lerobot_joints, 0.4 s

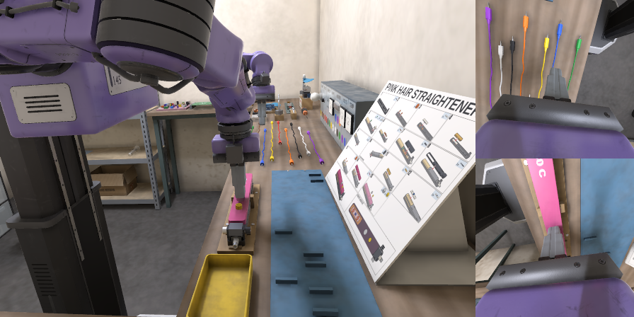R joints 88 31 70 120 52 87 -24, 356 -55 70, 1 -1 -100, 100 -2 1, 0. L joints 97 94 70 107 80 88 -108, 401 414 122, 0 -34 -94, -100 2 0, 0. Torso joints 784. Base. Camera 423 -661 348, -10 94 -32, 99 9 -7
{"right_j1.pos": 88.1, "right_j2.pos": 31.1, "right_j3.pos": 70.4, "right_j4.pos": 119.8, "right_j5.pos": 51.9, "right_j6.pos": 87.3, "right_j7.pos": -23.6, "right_grip.pos": 0, "left_j1.pos": 96.9, "left_j2.pos": 93.5, "left_j3.pos": 70.0, "left_j4.pos": 107.2, "left_j5.pos": 80.1, "left_j6.pos": 87.9, "left_j7.pos": -107.7, "left_grip.pos": 0, "t1.pos": 784.2, "forward.pos": 0.0, "left.pos": 0.0, "turn_left.pos": 0.0}

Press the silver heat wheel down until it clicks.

{"right_j1.pos": 88.3, "right_j2.pos": 31.3, "right_j3.pos": 70.3, "right_j4.pos": 120.1, "right_j5.pos": 52.3, "right_j6.pos": 87.4, "right_j7.pos": -23.6, "right_grip.pos": 0, "left_j1.pos": 97.0, "left_j2.pos": 93.6, "left_j3.pos": 70.1, "left_j4.pos": 107.4, "left_j5.pos": 80.0, "left_j6.pos": 88.2, "left_j7.pos": -107.7, "left_grip.pos": 0, "t1.pos": 783.3, "forward.pos": 0.0, "left.pos": 0.0, "turn_left.pos": 0.0}
